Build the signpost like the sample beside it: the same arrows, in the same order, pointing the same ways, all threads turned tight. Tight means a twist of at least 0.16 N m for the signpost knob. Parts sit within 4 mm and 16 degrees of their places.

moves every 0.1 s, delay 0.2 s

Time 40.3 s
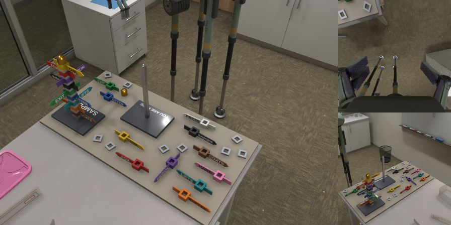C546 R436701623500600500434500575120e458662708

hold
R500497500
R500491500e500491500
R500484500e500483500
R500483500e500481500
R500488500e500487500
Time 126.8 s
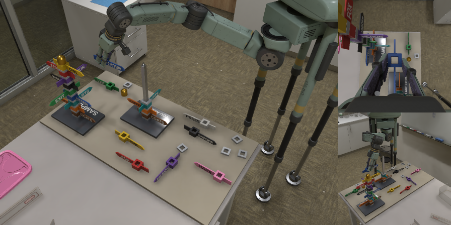C546 R439687508464590524556500583033e527663548

R543467467e506481490
R549475469e507484496
R552483474e506488502
R551494484e506493510
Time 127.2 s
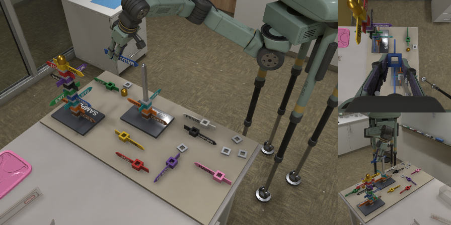C546 R456672494463590525556500583033e530654543

R547503493e506497516
R535509502e505500518
R523510506e504501516
R512508505
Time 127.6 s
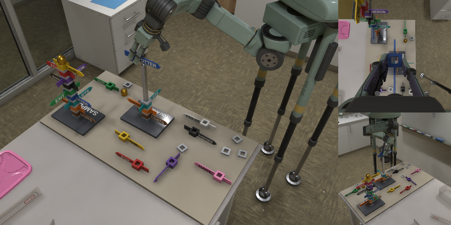C546 R476670488463589525556501583033e533650547

hold
hold
hold
hold
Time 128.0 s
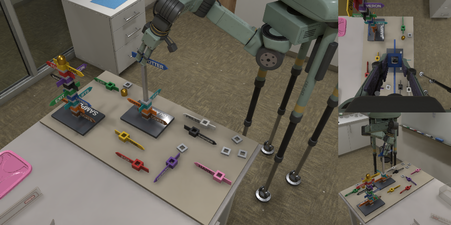C546 R480672489464590525556500583033e534651552

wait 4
R500498500
R499497500
hold
hold
hold
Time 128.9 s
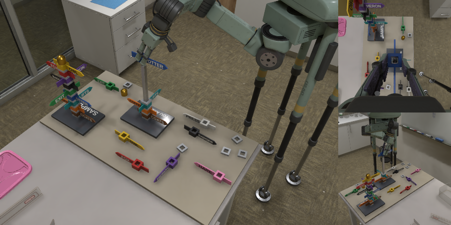C546 R480671489464590524556500583033e534651551

R500507501500501500500
R500514501
R500517501
R500517500
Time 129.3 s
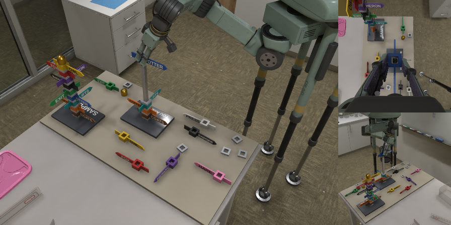C546 R480673489464590525557500582033e534651551

R500518500
R500522500e498508505
R500532500e497512507
R500540500e500508509
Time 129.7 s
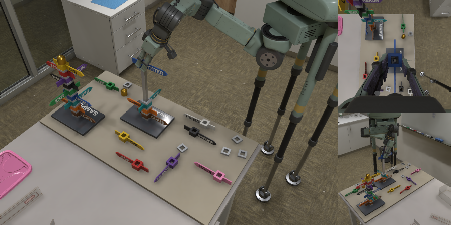C546 R480679489464590525557500582033e533655553

R500548500e501507510
R500551501e499511510
R500552501e495520508
R500550501e494523506
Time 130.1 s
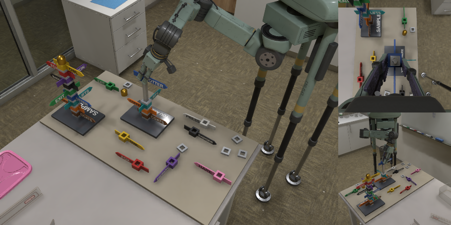C546 R480697489464590525557500582033e533658557

R500546501e494523504
R500536500e496517503
R500525500
R500516500500500500515
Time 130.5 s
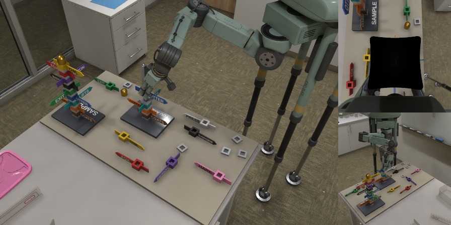C546 R480715489464590525557500582033e531667560

R500507500
hold
hold
R500500500
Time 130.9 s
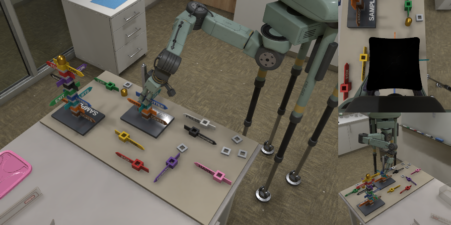C546 R480723489464590525557500582042e530670560

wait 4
R503490498
R509480495
R521474487
R533477480e500484488
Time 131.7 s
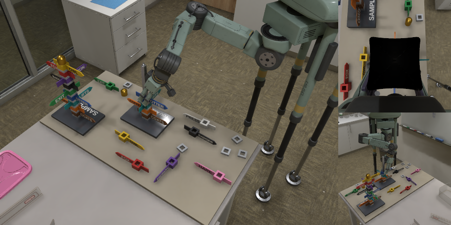C546 R480722489464590525557500582048e530670560

R543489475e498486484
R551502472500499500500e495493480
R553513472500497500500e493499478
R553518472500496499500e493498475
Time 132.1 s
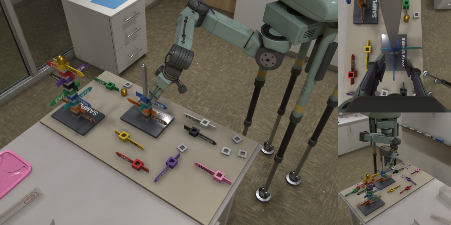C546 R493713482464590525557500582048e530664556

R552520473500496499500e497487472
R554521472500496499500e497486466
R554521473500496499500
R553522474500496499500
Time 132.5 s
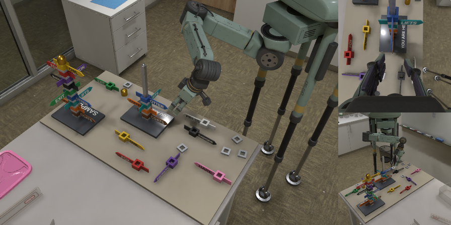C546 R514719470462590523553500585048e527662546

R553522473500495499500
R554521473500495499500e496505450
R552520473499496499500e500505447
R549520474499497499500e503507446
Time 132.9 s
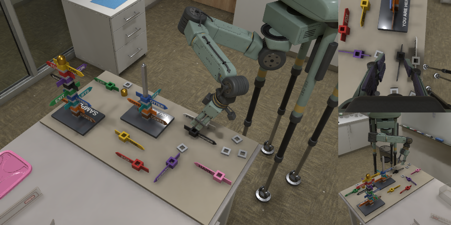C546 R535728459461589522548500588048e525662528

R543520476e505510449
R535519481e506510458
R524517487
R514514492
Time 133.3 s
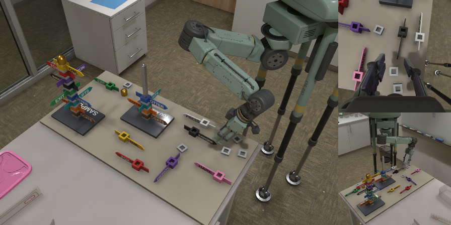C546 R555736448460590519544500590048e525664506

R506508496
hold
hold
hold
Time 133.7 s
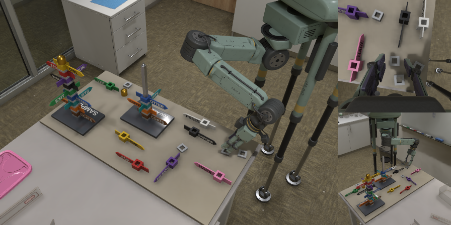C546 R562742444460590519544500590048e527667497

hold
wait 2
R500511500
R500522500
R501527500
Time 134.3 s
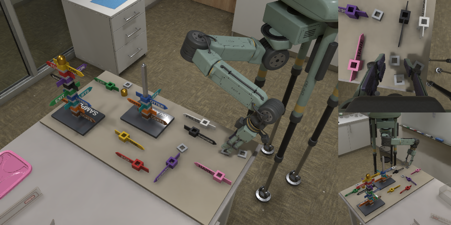C546 R562742444461590519544500590048e527667497

R501522500
R500515500500499500500
R499508500500499500476
R500503500
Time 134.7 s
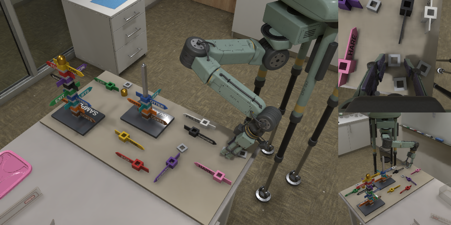C546 R563751444461590519544500590048e526673495

hold
hold
R500501500
hold
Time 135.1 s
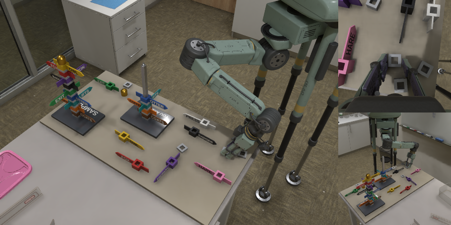C546 R563753444460590519543500590034e526674495

hold
hold
hold
R497490502e501491505
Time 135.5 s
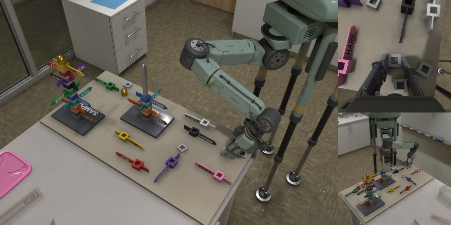C546 R563753444460590519543500590033e526674495

R494477504e500483513
R487462509500499500500e499476525
R481453514500497500500
R475449518500493500500
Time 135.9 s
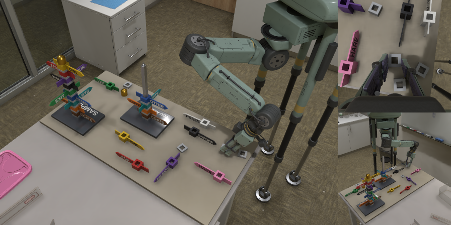C546 R561747445461590519543500590033e526671497

R471447520501488500500
R468448521501482501500
R467449522501477501500
R466450522500474501500e506496568
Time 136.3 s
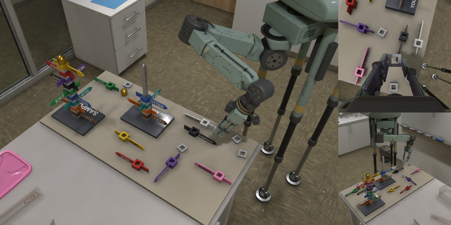C546 R552729451460590514534500594033e525661516

R465452523500473501500e509504566
R463453523501473501500e510511563
R462454524501473500500e517506562
R460455524500473500500e519509557
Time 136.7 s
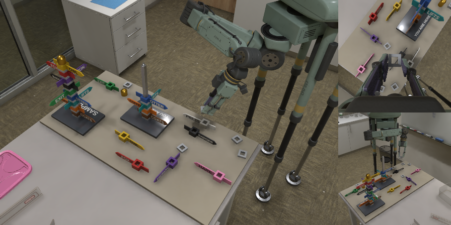C546 R538706462457590498495500600033e527659543

R460457525500472501500e521509552
R458460526500472501500e519512542
R456463526500473501500e514515532
R453466527500473501500e510515523
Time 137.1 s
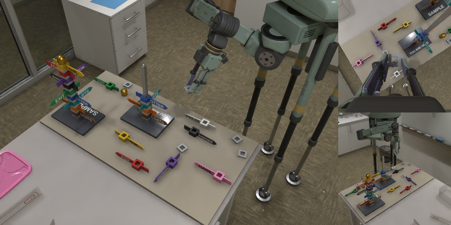C546 R522688472461590482458500591033e535664566

R452471527500474501500e509507516
R448475527500478501500e505504509
R447481526500482501500e498505500
R450490522500488501500e494506495
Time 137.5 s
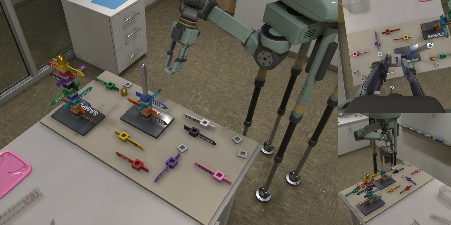C546 R503675483470590468428500569033e540668576

R456496517501493501500
R466501510501497501500
R476503505
R488504501
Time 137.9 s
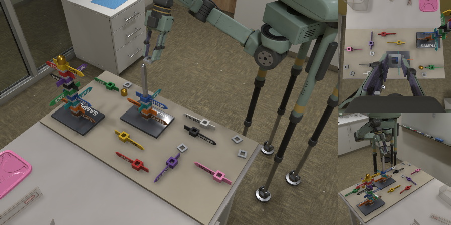C546 R484671492476590464418501557033e538670575

R496502500
hold
hold
hold
hold
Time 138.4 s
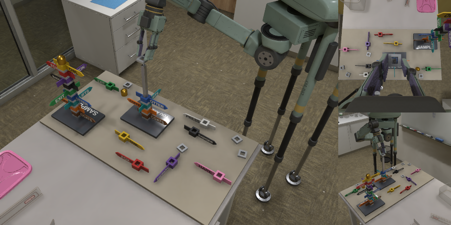C546 R479672493475590464418500557033e537671573

hold
R501506500500499500500
R502512500
R501515500
R501515500
R500517500e502510506
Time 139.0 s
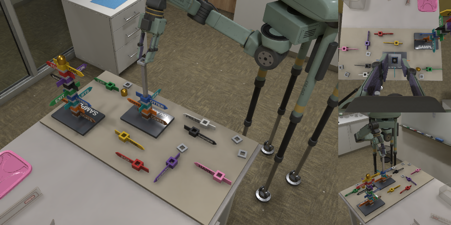C546 R480675493475590464417500556033e537673574

R500520500e503510507
R500528500
R500535500
R500541500
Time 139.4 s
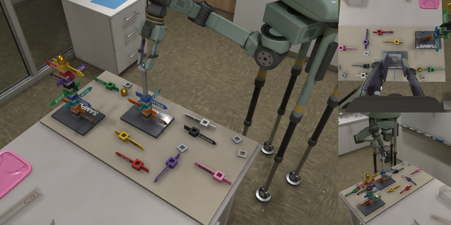C546 R480683493475590464417500556033e538677576

R500545500e504528509
R500545500e506526510
R500544500
R500539500
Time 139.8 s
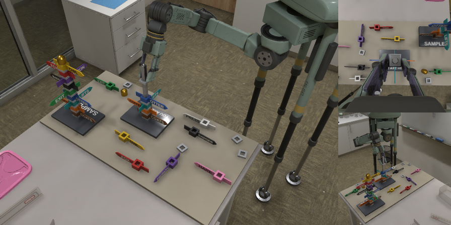C546 R479700493475590464417500556033e539688580

R500533500
R500523500
R500513500500500500515e503506503
R500505501
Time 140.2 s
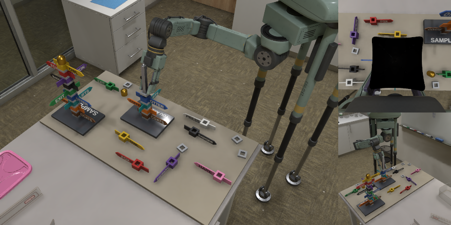C546 R479715493475590464417500556033e541698582

R500502501
R500501500
hold
hold
